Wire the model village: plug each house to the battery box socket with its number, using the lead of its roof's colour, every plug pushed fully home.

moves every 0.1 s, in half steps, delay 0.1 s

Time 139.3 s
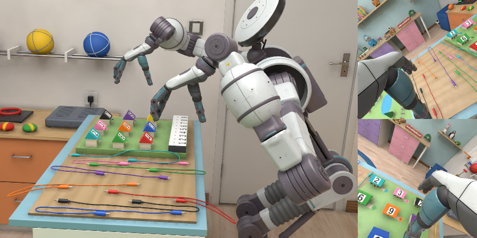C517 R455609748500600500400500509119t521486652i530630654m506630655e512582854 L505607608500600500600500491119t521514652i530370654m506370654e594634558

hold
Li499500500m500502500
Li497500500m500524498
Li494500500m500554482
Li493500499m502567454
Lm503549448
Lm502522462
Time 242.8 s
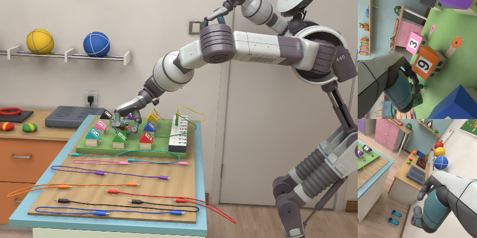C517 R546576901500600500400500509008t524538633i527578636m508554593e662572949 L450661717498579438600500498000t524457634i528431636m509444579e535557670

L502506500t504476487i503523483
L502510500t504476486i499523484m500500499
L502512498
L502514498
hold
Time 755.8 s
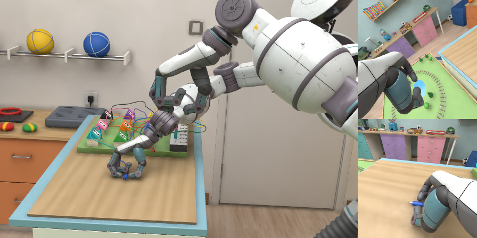C517 R460674635495587452400500510007t525539633i526578635m509555593e557602750 L504576501500600500600500492007t524462633i526422635m508446593e609574434

hold
Rt500504500i501495500
Rt500503500i501495500
Ri501495500
Rt500499500i500499499
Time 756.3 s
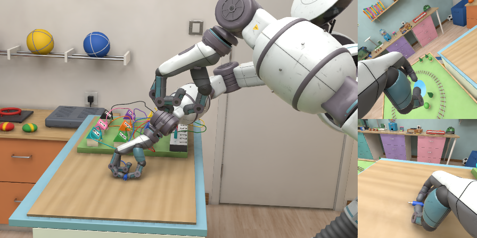C517 R460674635495587452400500510000t525543633i527571636m509555593e557602750 L504576501500600500600500492007t524462633i526422635m508446593e609574434

Rt500501499i500498498m500500498
Rm500499496
Rt500503499i501496499
Rm500500496
Rm500500496
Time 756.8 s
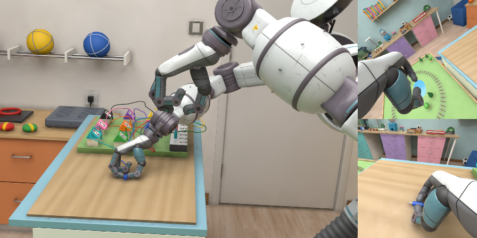C517 R460674635495588452400500510000t525542633i527570635m509554589e557602750 L504576501500600500600500492007t524462633i526422635m508446593e609574434

Rt500504499m500500496
Rm500500496
Rm500500496
hold
Rm500501498
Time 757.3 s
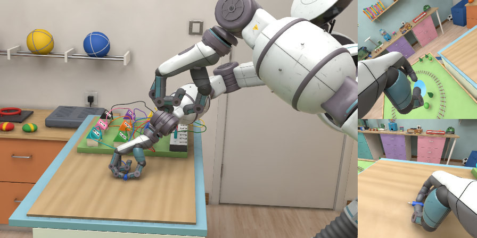C517 R460674635495588452401500510000t525543633i528570636m509554583e557602750 L504576501500600500600500492007t524462633i526422635m508446593e609574434

Ri500497498
hold
hold
hold
hold
hold
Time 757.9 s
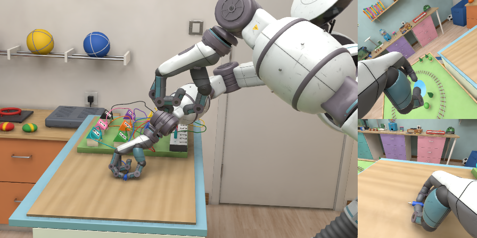C517 R460674635495588452401500510000t525543633i527570635m509555581e557602750 L504576501500600500600500492007t524462633i526422635m508446593e609574434

R498496500t500505498i501495498
R498488502t500507497i501493497m500500499
R497478506t500506498i501494497m500500498
R499470512t500504498i501496498m500501498
R497458524502500500500t500503499i500497499
R494448538504500500500m500500501
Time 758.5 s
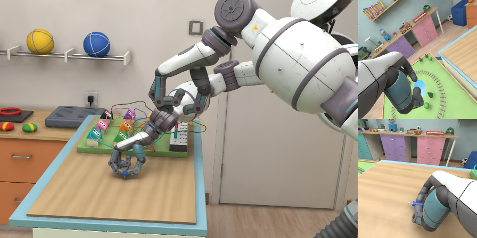C517 R459670637495588452401500510000t524543633i527570635m509556579e558599752 L504576501500600500600500492007t524462633i526422635m508446593e609574434

R490438553508500499500e513444526
R488434569514500498500i501497498e513434526
R487428579521500496500t501504498i501496498e513432524
R486428585525502497500t501505498m500500499e516438522
R484428585529502497500t501504498e512440518
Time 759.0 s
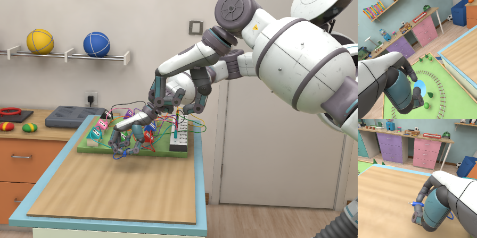C517 R457653653496592462401500510000t524543633i527570636m509555580e562584758 L504576501500600500600500492007t524462633i526422635m508446593e609574434

R484428585531502496500t501505498
R484426583533502496500t501506498i501495498
R486426585535502494500i501494497
R490424583537502494500t501507497m500500499e504446504
R495422580537500494500t501508496i501493496e502444502
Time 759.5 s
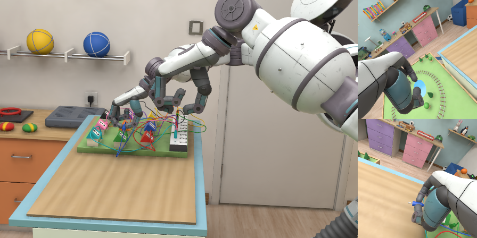C517 R453636676498599488401500513000t525543633i528570636m509555579e564571761 L504576501500600500600500492007t524462633i526422635m508446593e609574434

R499418576539502494500e500448500
R507420575539502494500i501492496e500454498
R518416573539502494500e510452503
R534428568539502494500
R562460556537502494500
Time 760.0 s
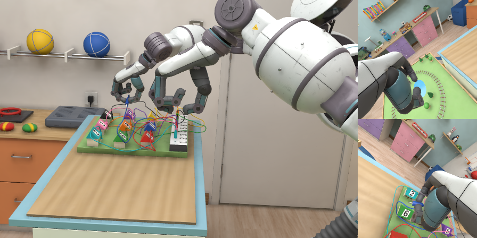C517 R456615697503598520401500514000t525544633i527570635m509555579e567559762 L504576501500600500600500492007t524462633i526422635m508446593e610573434

R586498540537502494500
R596530519535502494500e523500513
R596548505533502494500e513506508
R597558495531502494500e502510500
R595562493529502493500e496516498
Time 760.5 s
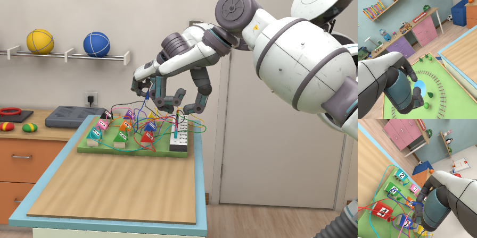C517 R478618705507588547401499515000t525544633i527570635m509555579e573560765 L504576501500600500600500492007t524462633i526422635m508446593e609574434

R593566493527502493500e492520497
R589572494523502495500e492524497
R571576494517502496500
R551580496510502497500
R530580498
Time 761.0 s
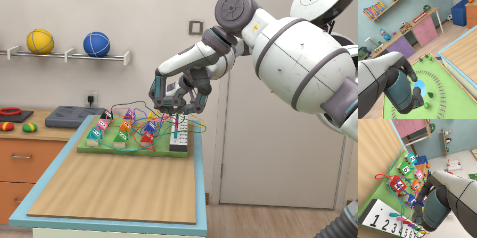C517 R499634704510577563401499517000t525544633i527569635m509555579e572566765 L504576501500600500600500492007t524462633i526422635m508446593e609574434

R514568498t500507497i501493497e492526497
R504552498i501494497e491514495
R500538500t500504498i500496498
R500522500m500500501
Ri501496498
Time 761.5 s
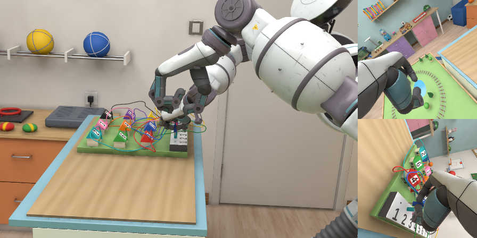C517 R501648704511576563401500517000t524543633i527570636m509555579e570571764 L504576501500600500600500492007t524462633i526422635m508446593e609574434

hold
R500500500
hold
R502506498
R505516495
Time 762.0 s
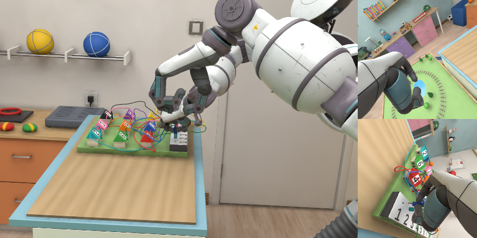C517 R501649704511577563401500517000t524543633i527570636m509555579e570571764 L504576501500600500600500492007t524462633i526422635m508446593e609574434

R505522495
R500520502
R497516508
R497510510
R497508506
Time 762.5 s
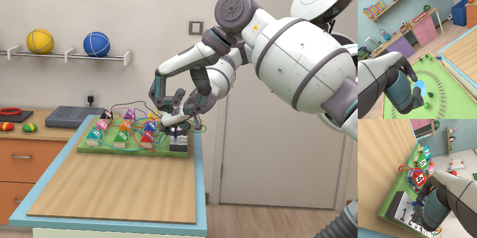C517 R502653704511576563401500517000t524543633i527570636m509555579e570573764 L504576501500600500600500492007t524462633i526422635m508446593e609574434

R498506502
R498506498
R501502494
R501502492m500500501
R501502492t501505498i501495497
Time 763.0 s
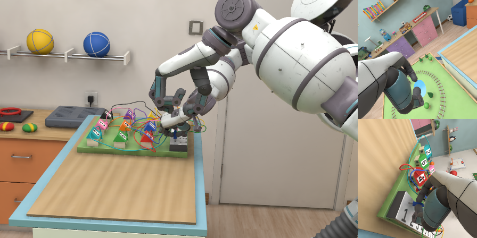C517 R501654704511577563401500517000t524543633i527570636m509555579e569574764 L504576501500600500600500492007t524462633i526422635m508446593e609574434

R501500492t501506498i501494497m500500499
R501500488t501507498i501493497
R502500486t501507497i501492496
R502502486t502508497
R503502490i502491495
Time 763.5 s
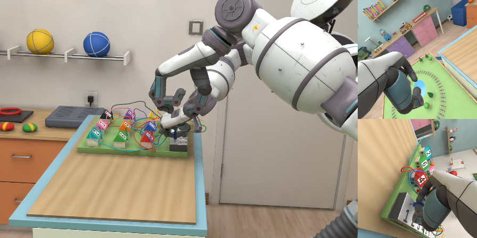C517 R502654702511577563401500517000t523544633i527570636m509555579e567574762 L504576501500600500600500492007t524462633i526422635m508446593e609574434

R503502494
hold
hold
Rt501510495i502489494
R502504500t502517492i503483490m500500501
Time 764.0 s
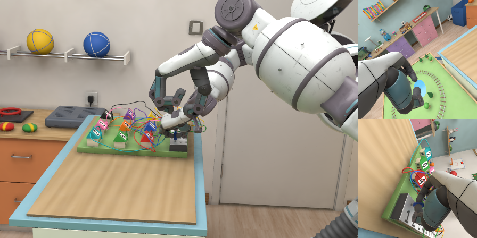C517 R502654701511577563401500517000t524544633i527570636m509555579e567575762 L504576501500600500600500492007t524462633i526422635m508446593e609574434

R502508498t503521489i504479487
R504514498e496500498
R504518500i504478485m500500499
R504518500
R504514500t505520489
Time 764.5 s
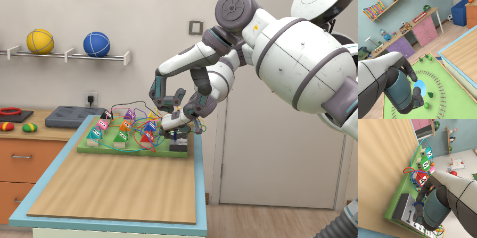C517 R502656701510577563401499517000t522545633i527571637m509555579e566575762 L504576501500600500600500492007t524462633i526422635m508446593e610574434

R504510500
R504506500
R504502500
hold
hold
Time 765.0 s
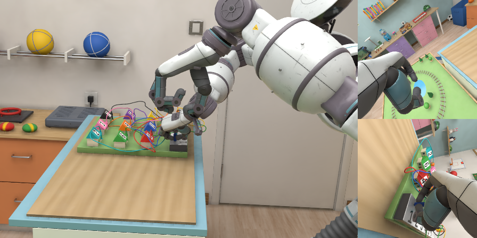C517 R502656701511577563401499517000t523545633i527571637m509555579e566575762 L504576501500600500600500492007t524462633i526422635m508446593e610574434

hold
hold
hold
hold
Rt504518490i505480486m500500501
Rt502509495i502489492m500499506
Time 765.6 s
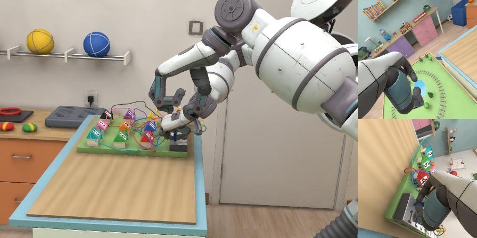C517 R502656701511577563401499517000t523545633i527571637m509555579e566575762 L504576501500600500600500492007t524462633i526422635m508446593e609574434

Rt501499499i500501497m500498510
Rt501495500i500505498m500500508
Rt501494501i499505498m499501509
R500500500i500505499m499501508
Ri500502500m500500505
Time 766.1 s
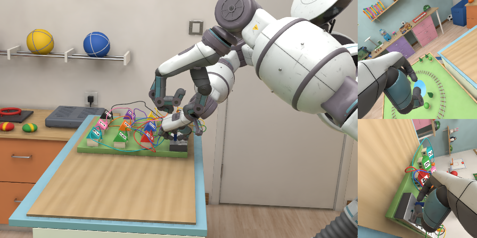C517 R502657701511577563401500517005t524540633i526577635m508554592e566575762 L504576501500600500600500492007t524462633i526422635m508446593e610574434

Rt500500501m500500502
Rt500501500i500499501
Rt500501500
R500492500
R500480502
R500468504
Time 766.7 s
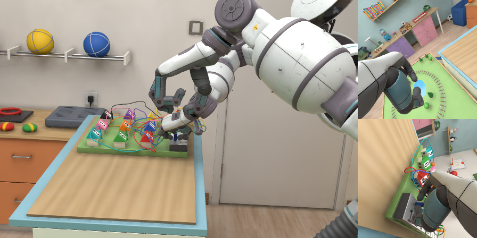C517 R502655701511577563401500517005t524540633i527577636m508554594e567575762 L504576501500600500600500492007t524462633i526422635m508446593e609574434

R500464504m500500499
R500470502e505482505
R500484500
hold
hold
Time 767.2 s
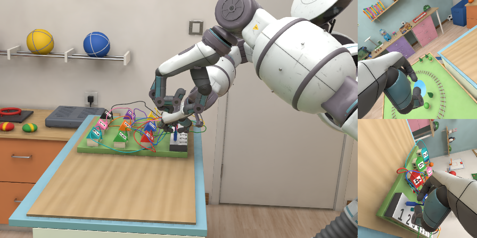C517 R502649701511577563401500517005t524540633i527577636m508554593e568572763 L504576501500600500600500492007t524462633i526422635m508446593e610574434

hold
R499500510t500501500i500498500
R498498518t500505500i500495500
R498498516i500495500
R499500506t500504500i501495500
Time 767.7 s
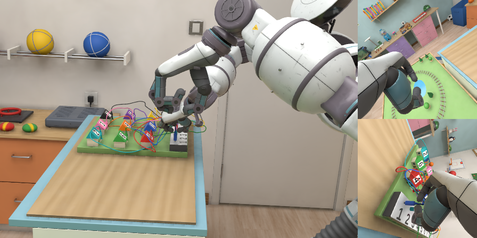C517 R502649704511577563401500517000t524544633i527573636m508554593e570572764 L504576501500600500600500492007t524462633i526422635m508446593e609574434

Rt500503500i501495500
R500502500t500503500i501495500
R500502500t500504500i500495500
R500504500t500504500i500495499
R500504498t500505499i500500499
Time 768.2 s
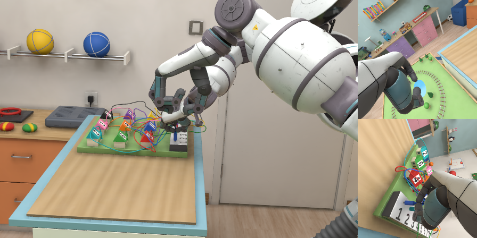C517 R502649704511577563401500517000t524547634i527567636m508554593e570572764 L504576501500600500600500492007t524462633i526422635m508446593e609574434

Rt500501499i500498499
R502502496t501504497i501495497m500500499
R502504496t501503498m500500497
R502508496
R502512498i501495498m500500497
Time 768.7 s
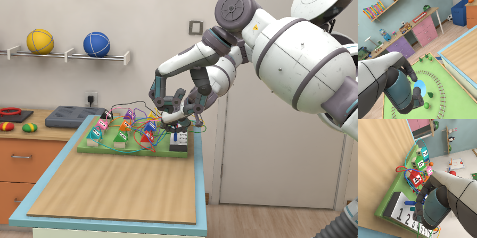C517 R502649703511577563401500517000t524548633i527567635m508554590e569572764 L504576501500600500600500492007t524462633i526422635m508446593e609574434

R502516498t501504498i501494498m500500497
R502520500t501505498
R504524502i501493497m500500498
R504526502t502507497m500500498
R504530502
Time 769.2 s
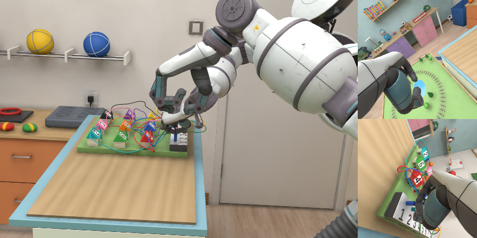C517 R502651702510577563401499517000t523548633i528567635m509554587e569573764 L505576501500600500600500492007t524462633i526422635m508446593e610574434

R504530502t502507497i501492497m500500498
R506532501
R506536501t503508497i502490497m500500498
hold
R506536501t503509496i502489496
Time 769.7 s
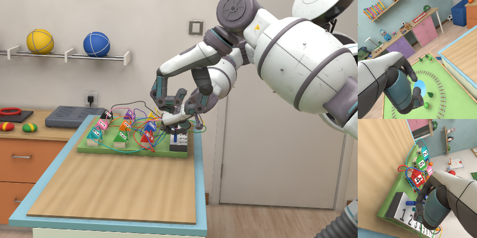C517 R502651703509577563402498518000t522548632i528568634m509555584e569574764 L505576501500600500600500492007t524462633i526422635m508446593e609574434

Re491504495
Rt503510496i502488496m500500499
hold
R508536499503498494500t504511495i502488495m500501498
hold
Rt504512495i503487495m500500498
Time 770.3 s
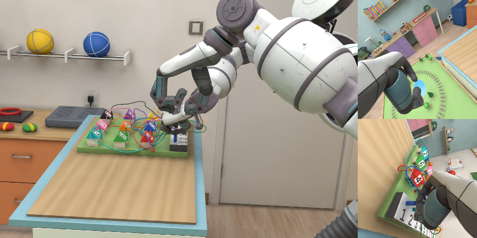C517 R502652703509577563402498517000t522549632i528568634m509555582e569573764 L505576501500600500600500492007t524462633i526422635m508446593e609574434

R506526499t504509496i502489496m500499500
R506514497t503500499i500498499m500499504
R509510493t501489502i495507501m500499509
R506506497t502486503i498513501m500499509
R504500496t502486502i498514502m500500507
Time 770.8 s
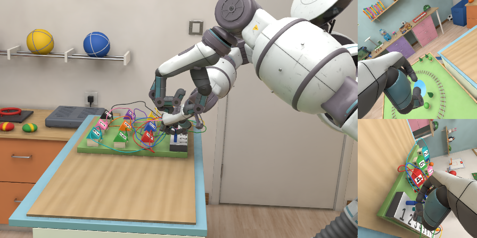C517 R503651702510577563401499517001t524542633i528572634m509554589e569573764 L504576501500600500600500492007t524462633i526422635m508446593e610574434

R500492496t500493500i497513502
R499478492t500498499i498503500m500501502
R497468488i499499500
R497456488t500503500i500495500e493480495
R497444492t500502499i500498499e498472500
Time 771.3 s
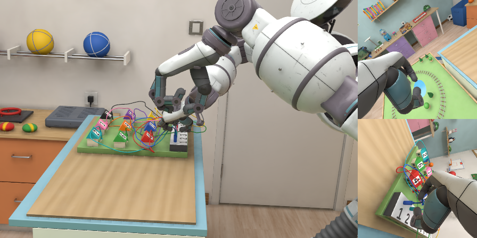C517 R503645701511577563401500517012t524536633i526581635m509554593e568571763 L504576501500600500600500492007t524462633i526422635m508446593e609574434

R496430502498500500500t501507498i501495498m500500497e513466508
R493416509494500501500t500501500i500498500m499500500e530468516
R481408524488498503500t500500499i500497500m500500499e552464524
R467412542479498504500t500505498i501493497m500500498
R465416560473498503500t500499501i500501500m500500501
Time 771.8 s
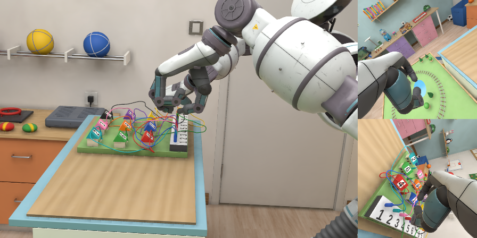C517 R499625704509581557401500515005t525540631i527576634m508554591e578562768 L504576501500600500600500492007t524462633i526422635m508446593e610573434

R474420571469496504500t499499502
R498418570467496506500
R527416564465496506500
R548412552463496506500t500499500
R559412545463496506500
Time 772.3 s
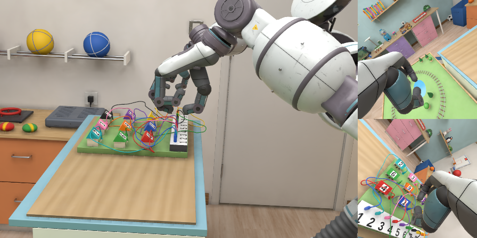C517 R500604719504595532401500512007t524539633i526578635m508554593e609562777 L504576501500600500600500492007t524462633i526422635m508446593e610573434

R564414540465496504500
R566416536468496502500e610526507
R565420534471496503500e594528503
R561428529476498501500e577526499
R554434524482498500500e557518499
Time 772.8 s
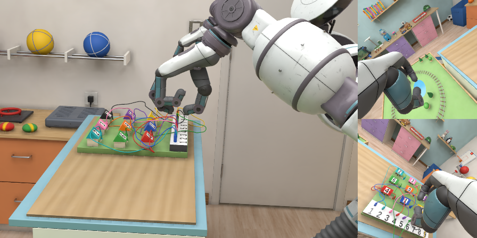C517 R516584727499600507400499508008t524538633i526578635m508554593e635567779 L504576501500600500600500492007t524462633i526422635m508446593e609574434

R546448519486498498500e538514498
R531466512e522510499
R513484506496500498500e508504499
Re500500500
hold
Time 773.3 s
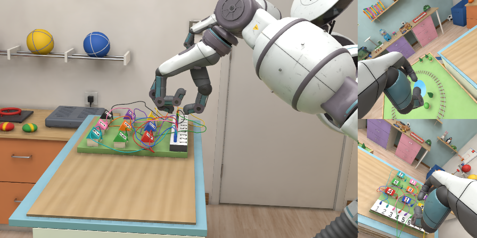C517 R523576729500600500400500507008t524538633i526578635m508554593e641570779 L504576501500600500600500492007t524462633i526422635m508446593e609574434

R500502500
hold
hold
hold
hold
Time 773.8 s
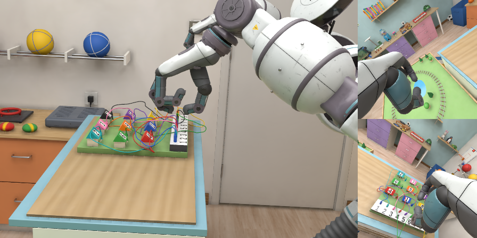C517 R523576729500600500400500508008t524538633i526578635m508554593e641570779 L504576501500600500600500492007t524462633i526422635m508446593e609574434

hold
hold
hold
hold
hold
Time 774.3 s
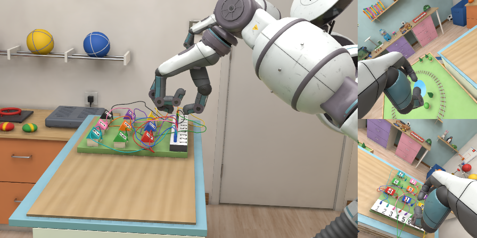C517 R523576729500600500400500508008t524538633i526578635m508554593e641569779 L504576501500600500600500492007t524462633i526422635m508446593e609574434

done
